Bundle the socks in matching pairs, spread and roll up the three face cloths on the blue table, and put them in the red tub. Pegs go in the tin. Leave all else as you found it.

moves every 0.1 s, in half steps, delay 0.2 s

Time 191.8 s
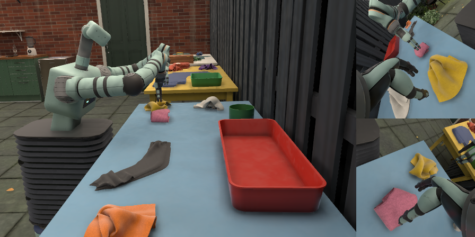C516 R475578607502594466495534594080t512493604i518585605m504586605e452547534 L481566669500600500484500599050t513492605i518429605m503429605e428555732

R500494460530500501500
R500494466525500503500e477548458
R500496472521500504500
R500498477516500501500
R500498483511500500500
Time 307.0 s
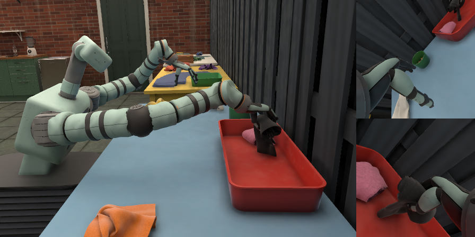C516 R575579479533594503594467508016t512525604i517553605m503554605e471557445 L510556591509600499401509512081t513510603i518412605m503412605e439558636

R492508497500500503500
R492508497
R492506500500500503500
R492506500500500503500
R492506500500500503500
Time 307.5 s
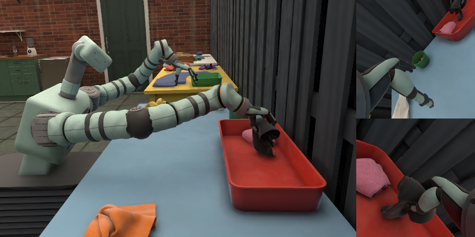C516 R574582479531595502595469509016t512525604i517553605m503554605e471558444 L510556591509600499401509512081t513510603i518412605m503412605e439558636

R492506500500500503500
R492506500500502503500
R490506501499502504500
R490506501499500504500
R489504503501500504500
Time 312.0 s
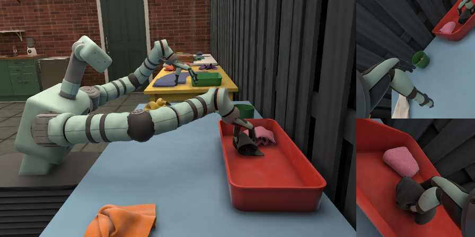C516 R558596486500600499600500509019t512523605i517554605m503554605e471561444 L510556591509600499401509512081t513510603i518412605m503412605e439558636

R494498509500498506500
R496496510500498506500
R494496511500498506500
R493496510
R494496509500498503500
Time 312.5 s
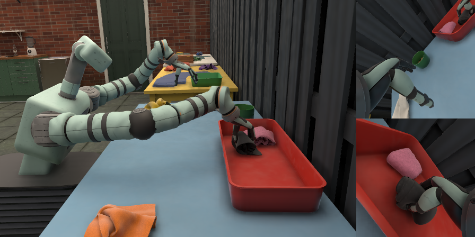C516 R557596489495600499599505510019t512523605i517554605m503554605e472560447 L510556591509600499401509511081t513510603i518412605m503412605e439558636

R494496509500498506500
R493498510500498506500
R493498510499498504500
R494496509
R496496501500500503500
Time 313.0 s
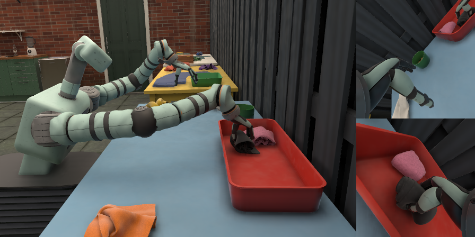C516 R556596492491600499599509512019t512523605i517554605m503554605e473560451 L510556591509600499401509511081t513510603i518412605m503412605e439558636

hold
hold
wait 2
Rt500498500i500503501m500504501
Rt500487500i501515501m500515501
Rt500478500i500524500m500522501
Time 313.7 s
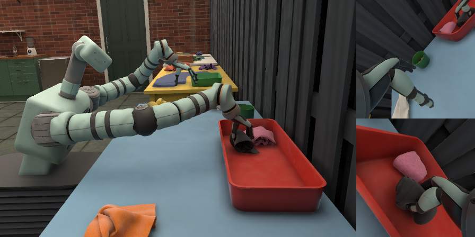C516 R556596492489599498599511512019t512522605i517554605m503554605e473560454 L510556591509600499401509512081t513510603i518412605m503412605e439558636

Rt501479499i500522499m500519500
Rm500513499
hold
hold
hold
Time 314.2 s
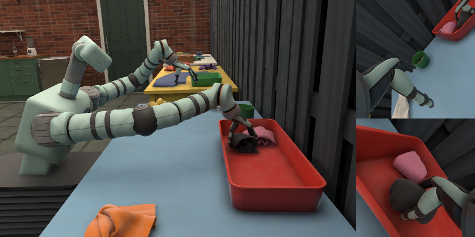C516 R556596492489599498599511512068t513499605i518580606m503579606e473560454 L510556591509600499401509512081t513510603i518412605m503412605e439558636

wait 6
R496488499501500499500
R496476499501500496500
R497462500
R497450500501500496500
R496440499501500493500
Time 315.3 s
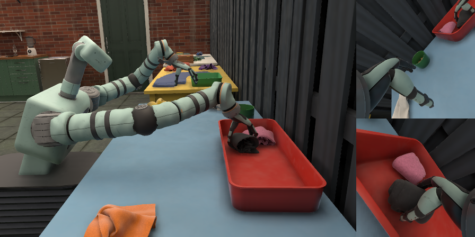C516 R556594493490600499599510512070t513498604i518580605m503580606e473559453 L510556591509600499401509512081t513510603i518412605m503412605e439558636

R493434496500500492500e496468504
R489432489501502490500
R482430482503502489500
R473432470501502490500
R465436462501504490500
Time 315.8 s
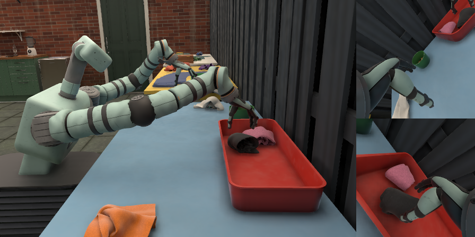C516 R556578492497600500599503512070t513498604i518581605m503580606e471551452 L510556591509600499401509512081t513510603i518412605m503412605e439558636

R462450459501504490500
R462462459500504492500
R462472459501504496500
R460478461501504499500
R456480459500506500500
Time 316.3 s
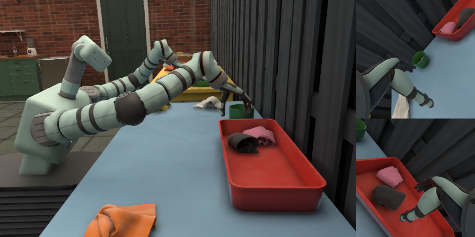C516 R547563481508600501599492508070t513498604i518581605m503580606e464545433 L510556591509600499401509512081t513510603i518412605m503412605e439558636

R453482459500506503500
R449484458500506503500
R448486456500506500500
R445488453500506500500
R442488453500506503500e456492453
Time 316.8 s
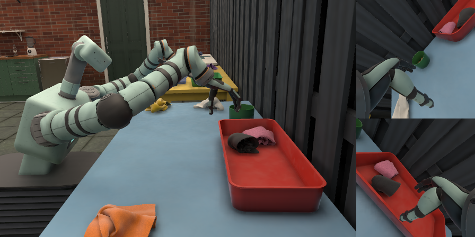C516 R536559471509600500600491503070t513498604i518581605m503580606e458543422 L510556591509600499401509512081t513510603i518412605m503412605e439558636

R439490454500506503500e452488455
R438492452501506501500e452498455
R442494456e456500462
R452496463499504501500
R463496472
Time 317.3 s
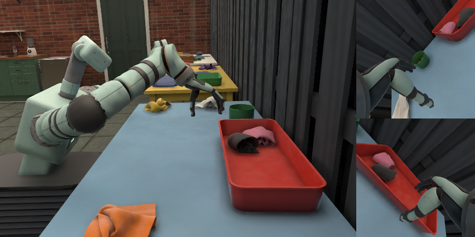C516 R520557459510600500599490498070t513498604i518581605m503580606e444541407 L510556591509600499401509512081t513510603i518412605m503412605e439558635

R473498482500502503500
R484498490
R494496497
hold
hold
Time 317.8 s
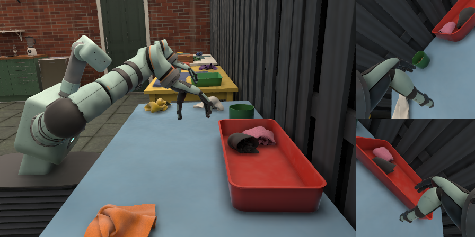C516 R512557452509600500599491495070t513498604i518581605m503580606e436541401 L510556591509600499401509512081t513510603i518412605m503412605e439558635

hold
hold
hold
R499496501
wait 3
R499498499 L497498500
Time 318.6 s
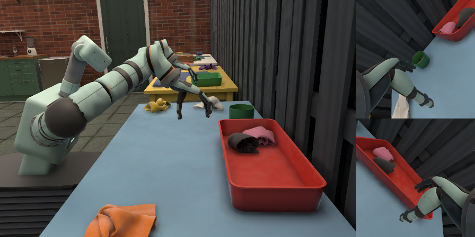C516 R512557452509600500600491495070t513498604i518581605m503580606e436541402 L510556591509600499401509512081t513510603i518412605m503412605e439558635

R499500499 L497500500
Re499488501 Le497498497
R499498501e496478501 L500498500e493490496
Re493472501 L497496500e489488497
R497502500e493472501 Le489490497
R500502500e493468501 L500502500e487486496
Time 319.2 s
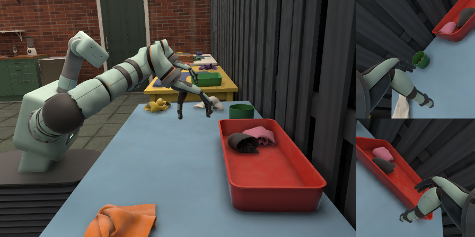C516 R512557452509600500599491495070t513498604i518581605m503580606e435538401 L510556591509600499401509512081t513510603i518412605m503412605e438557636

Re494466503 Le487484496
Re494466503 Le486484494
Re494464503 Le486482494
R497496500e496464504 Le484480493
Re497466506 L497498500e486482492
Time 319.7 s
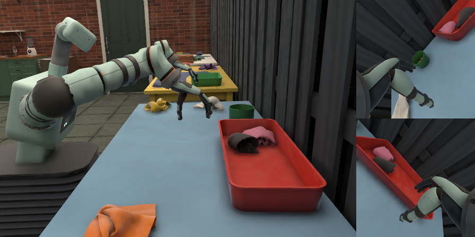C516 R512557452509600500600491495070t513498604i518581605m503580606e432529401 L510557591509600499401509512081t513510603i518412605m503412605e433552635

Re497468506 L497498500e486482492
R497498500e500474506 Le489484492
Re500478506 L497498500e491486492
Re500482506 L497496500e493488493
R499494499 L497494500e497490494
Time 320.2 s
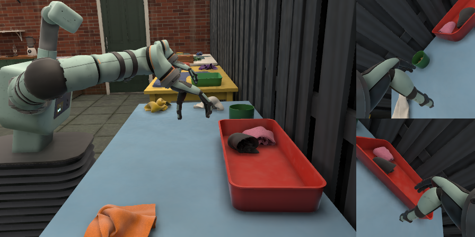C516 R512557452509600500600491495070t513498604i518581605m503580606e429519402 L510557591509600499401509511081t513510603i518412605m503412605e428546634

R497494500 L497494500e500494494
hold
hold
hold
hold
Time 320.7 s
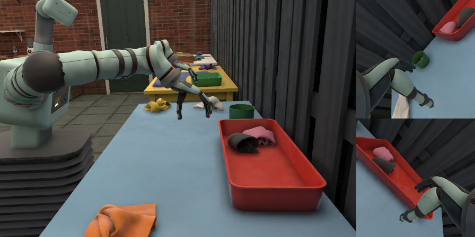C516 R512557452509600500600491495070t513498604i518581605m503580606e429515402 L510556591509600499401509511081t513510603i518412605m503412605e426543634

hold
B499499500
B497492498
B494481496
B490470494
B486461492
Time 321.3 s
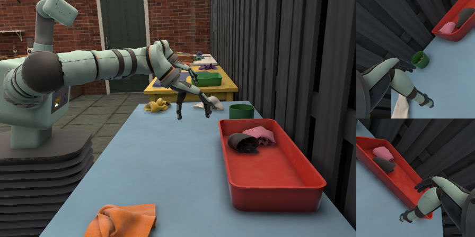C516 R511557451509600499600491495070t513498604i518581605m503580606e428515401 L510557590509600498401509512081t513510603i518412605m503412605e426543632

B483452490
B481446489
B479442488
B478440487
B478440487
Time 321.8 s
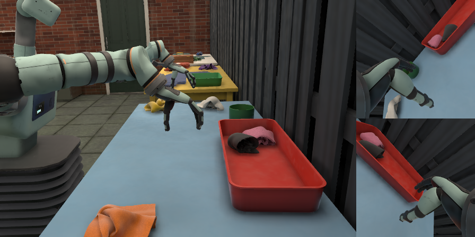C516 R502557422509600500599491492070t513498604i518581605m503580606e417515375 L505556561509600499402509515081t513510603i518412605m503412605e423543606

B479442488
R499496501 B481446489
B483453490
B486461492
B490470494
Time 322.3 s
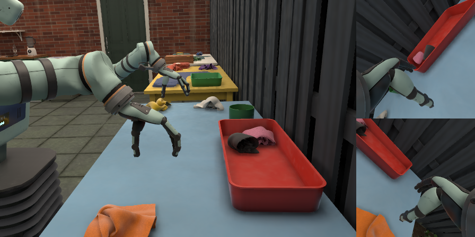C516 R487557382509600500599491487070t513498604i518581605m503580606e401515340 L496556521509600499402509520081t513510603i518412605m503412605e417543571

B494481496
B497492498
hold
hold
hold
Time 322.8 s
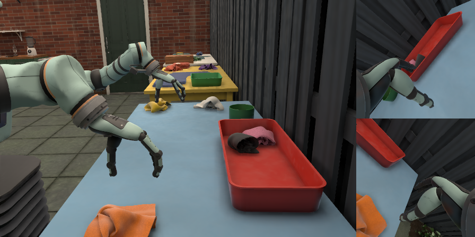C516 R480557365509600499599491485070t513498604i518581605m503580606e393515325 L493556504509600498403509522081t513510603i518412605m503412605e414543555

hold
hold
L497496500
hold
Li500499500m500499500
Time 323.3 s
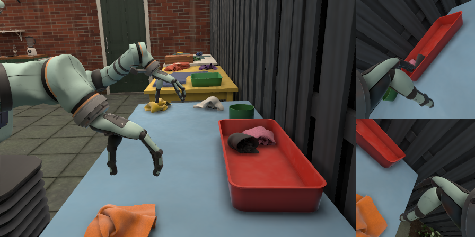C516 R480557365509600499599491485070t513498604i518581605m503580606e393515325 L493556504509600498403509522081t513510603i518412605m503412605e414543555

Lt500501500
Lm500499500
hold
hold
hold
Rt500503500i500498500m500498500 L497498486t500498501i500502501m500502500
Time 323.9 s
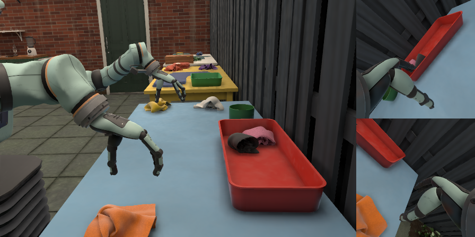C516 R480557366509600499599491485070t513498604i518581605m503580606e393515325 L493556504509600498403509522081t513511603i518412605m503411605e414543555

R497498500500498500500t500508500i500493500m500493500 L496498467500502500500t500492501i500508501m500508500
Rt500513500i500489500m500489500 L494496449500504500500t500488501i500512500m500512500
R496500499501498501500t500512500i500489500m500488500 L491496435501506501500t500488501i500511500m500512500
R493502499500496503500t500512500i500489500m500488500 L491500418501508501500i500509500m500512500
R493504499499496501500t500506500 L490502405499508501500t500495499i500512500m500512500
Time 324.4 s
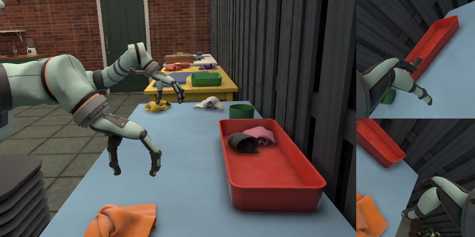C516 R480557366508600499599492486052t513507605i518572606m503572606e393515325 L492556496508600498403508524069t513503604i518423606m503420605e417543552

R493508499500496500500i500498500m500499500 L488502401499510501500t500497498i500511500m500512500
R492510500501496501500t500499500i500498500m500498500 L488504404501510501500t500493499i500510500m500511500
R492512497500496503500t500503500i500496500m500496500 L487506405501508501500t500490500m500505500
R492512497500494503500t499504500 L487506408499510501500t499489500m500504500
R492514500t500504499i500497499m500498499 L487508411499510501500t500498500i500503499
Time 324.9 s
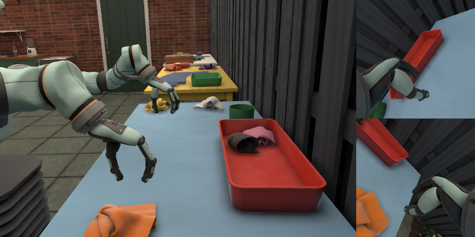C516 R479560365507600500599493490036t513515605i518563606m503563606e391516324 L490558470506600499405506532041t513492605i518438606m503438605e426543538

R492518500500496500500t500501500i500499500 L486510412499508501500t500495499i500505499m500504499
R492518500500494500500t500501500 L487512417500508500500t500497500i500500499m500501500
R490520499500494503500 L486514418500510500500t500497500i500501500m500501500
R490520499500496503500 L484514419499510501500t500494499i500502499m500501499
R492522500499496501500 L484516422499510501500t500499500i500499501m500499500
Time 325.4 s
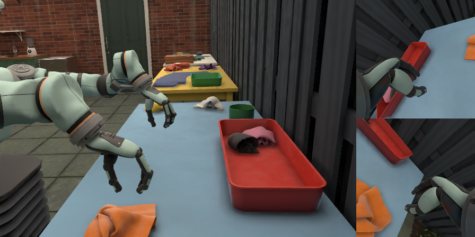C516 R477565364505600500600495495029t513518604i517560605m503560605e390518322 L487562445504600499408504540028t513483604i518442605m504441605e432543520

R492522500499496501500 L483516424500510500500
R492524500501494501500 L484520425500508500500i500497501
R490530499501492501500 L484530428500506503500
R490534499500492503500 L484542431500506503500
R489540500500492503500 L484554434500508500500
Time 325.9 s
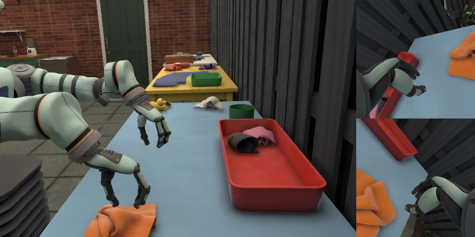C516 R475573364503600500600497500029t513519604i517560606m503560605e389520321 L483568423502600499412502547028t513481604i518441606m504441605e434545503

R489544500500492503500 L483560438500508500500
R490542499499494501500 L484558448500506500500
R492536500499494501500 L487550459500504500500
R493526501 L489536472499504501500
R493516501501498501500 L491524480
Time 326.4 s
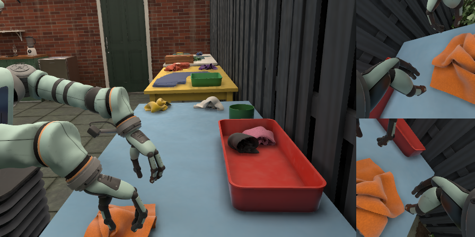C516 R473585363501600500600499507029t513519604i517560606m503560605e388524320 L479584406500600500415500553028t513481604i518440606m504441605e431550487

R496506501 L494512492
hold
hold
hold
hold
hold
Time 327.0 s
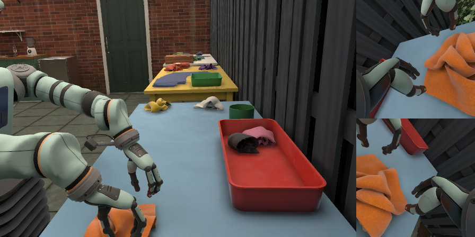C516 R472589363500600501600500509029t513519604i517560606m503560605e388526320 L478589402500600500416500554028t513481604i518440606m504441605e429553483

L497496503
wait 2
R499496504499496499500 L497496503
R499496504499490499500
R500498503500484500500
R500498503500480500500
R499498504500476500500 L496498501
R501498504500472500500 L496500501
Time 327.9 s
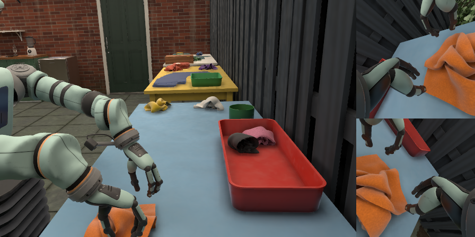C516 R472589363500600500598500518029t513519604i517560606m503560605e388526320 L478589402500600500416500554028t513481604i518440606m504441605e429553483

R501500504500470500500 L497502503
R500504506500470500500 L497502503
R499506504499470499500 L496504501
R500504503499470499500 L496506501501502499500
R499506501499470501500e511510506 L497506503
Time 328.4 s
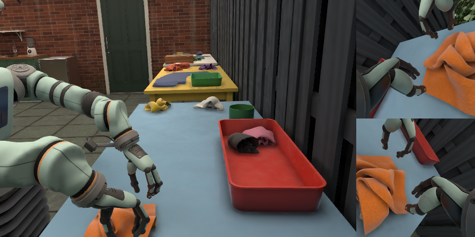C516 R473590364500600500591500541029t513519604i517560606m503560605e389528320 L478590402500600500416500554028t513481604i518440606m504441605e429553483

R497508503499468501500 L497508503500500500500
R499510504500468500500 L497510503
R500514503500470500500 L496512501
R499516501500474500500 L496516501
R499518501500480500500 L497518503
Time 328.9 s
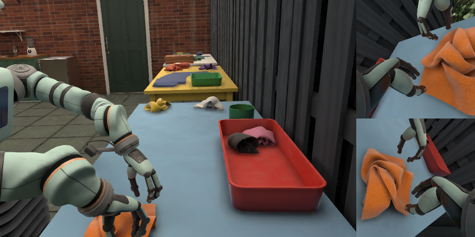C516 R473593364500600500575500566029t513519604i517560606m503560605e391531321 L477593402500600500416500554028t513481604i518440606m504441605e428555483

R497520503499484499500 L497518503
R497516503499488499500 L497516503
R496510501 L497508503
hold
hold
